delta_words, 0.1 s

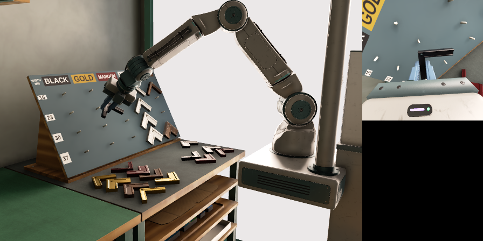R -278 216 1277, -62 68 39, 79 52 33, 15. Camera 449, 0 20 98, 100 -1 0

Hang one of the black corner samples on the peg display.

R left 54 up 26 near 36 tipaway 4 tipleft 6 close 15
